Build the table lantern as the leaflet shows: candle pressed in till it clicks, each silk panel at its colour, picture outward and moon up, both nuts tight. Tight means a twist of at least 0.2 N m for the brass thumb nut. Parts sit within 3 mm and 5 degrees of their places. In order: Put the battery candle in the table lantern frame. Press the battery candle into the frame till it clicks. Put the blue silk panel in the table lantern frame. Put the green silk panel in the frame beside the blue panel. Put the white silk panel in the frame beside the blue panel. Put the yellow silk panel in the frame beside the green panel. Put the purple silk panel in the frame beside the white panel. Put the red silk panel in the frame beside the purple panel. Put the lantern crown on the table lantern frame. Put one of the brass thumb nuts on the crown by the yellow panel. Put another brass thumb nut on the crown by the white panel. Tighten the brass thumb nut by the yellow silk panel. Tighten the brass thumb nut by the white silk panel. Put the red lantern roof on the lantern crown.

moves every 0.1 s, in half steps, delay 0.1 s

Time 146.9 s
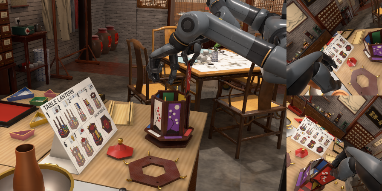C519 R552579594492600502410492542000t516539623i524554625m506555624r486543557e593517672 L518575512499600500582500442039t517481623i526425625m506425624r487460567e615555465

R500510500
R500510500
R502512499
R502510499
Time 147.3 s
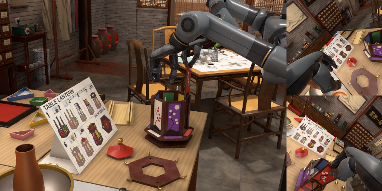C519 R552581594492600502409492542000t516539623i524554625m506555624r486543557e593518671 L518575512499600500582500442039t517481623i526425625m506425624r487460567e615555465

R500508500499502498500
R501506502
R501504502500500500500
hold
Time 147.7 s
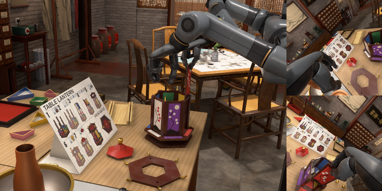C519 R552583594493600502410493542000t516539623i524554625m506555624r486543557e592519671 L518575512499600500582500442039t517481623i526425625m506425624r487460567e615555465

hold
R500498500
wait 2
R500520500e498502494
R502544499
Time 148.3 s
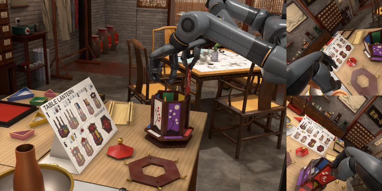C519 R552584594493600502410493542000t516539623i524554625m506555624r486543557e592519671 L518575512499600500582500442039t517481623i526425625m506425624r487460567e615555465

R502564499 L500500500
R500578500
R501584502
R501584502e485538485
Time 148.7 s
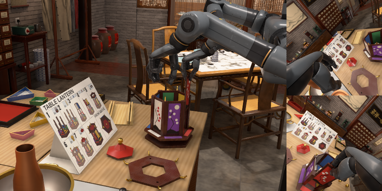C519 R552600594493600502410493542000t516539623i524554625m506554624r486543557e589527669 L518575512499600500582500442039t517481623i526425625m506425624r487460567e615555465

R502584499e485538487
R502582499e487542484
R502570499e489538485
R502554499
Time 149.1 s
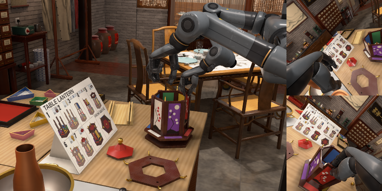C519 R552617594492600502410492542000t516539623i524554625m506555624r486543557e586535665 L518575512499600500582500442039t517481623i526425625m506425624r487460567e615555465

R503536501
R503520501
R502508499
hold
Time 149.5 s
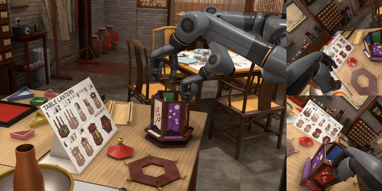C519 R552623594492600502410492542000t516539623i524554625m506555624r486543557e585538664 L518575512499600500582500442039t517481623i526425625m506425624r487460567e615555465

hold
Rt506529486i499482492m500487493 L503500501500504500500t500503500i500497500m500497500
R502498499t502510497i499494498m500495498 L507500501500508500500t500509500i501492500m500491500
R502496499t500499500i500501500m500501500 L512498503500514500500t500513500i501488500m500487500
R502494499t500499500i500501500m500501500 L517500504500520500500
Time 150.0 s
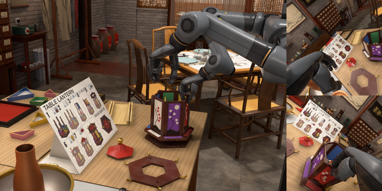C519 R552623594492600502410492542000t516538624i524555625m506555625r486543557e585538665 L519575512499600500579500439051t517487623i527420625m506419624r487460567e616556465

R500488500t500499499i500501499m500501499 L519512505502524499500m500495500
R500478500t500498499i500501499m500501499 L519530505501524497500i500498500
R500462500t500495500i501506500m500505500r500499502 L517566504499522498500
R500448504t501489500i501512499m500512500r500499505e509466516 L515600504500518500500
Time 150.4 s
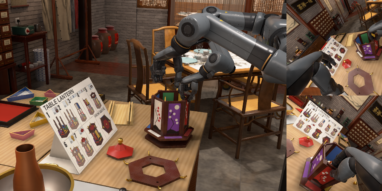C519 R552619594492600502410492542005t516536623i524558625m506558624r486543557e586536666 L522579513500600500567500426066t517494623i527412625m506412624r487460567e617561466

R496440521500498500500t501486500i501515499m500515500r500499505e517458530 L510622502500510500500e527538501
R490438543499496498500t500486500i501513500m500513500r500499505e529456553 L504632500500504500500e523532503
R482438580499492498500t500491500m500507500r500499505e552454584 L503634501e518534505
R479438612501488497500r500499504e577456608 L502636504e515538509
